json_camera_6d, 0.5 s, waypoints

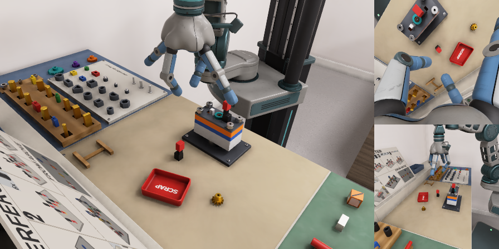R -2 -90 647, -3 80 60, -67 43 -61, 34, tips 0 -27 157, 124 0 138, 0 26 157, -124 0 138. Base. Camera 537, 3 -80 -60
{"arm": {"position": [-0.002, -0.090, 0.647], "rotation": [0.742, 0.420, -0.523, -0.670, 0.425, -0.609], "gripper": 0.034, "thumb": [0.000, -0.027, 0.157], "index": [0.124, 0.000, 0.138], "middle": [0.000, 0.026, 0.157], "ring": [-0.124, 0.000, 0.138]}, "base": [0.000, 0.000, 0.000]}

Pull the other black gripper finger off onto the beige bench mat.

{"arm": {"position": [0.105, -0.089, 0.702], "rotation": [0.741, 0.421, -0.523, -0.670, 0.427, -0.607], "gripper": 0.034, "thumb": [0.000, -0.027, 0.157], "index": [0.123, 0.000, 0.139], "middle": [0.000, 0.027, 0.157], "ring": [-0.124, 0.000, 0.138]}, "base": [0.000, 0.000, 0.000]}
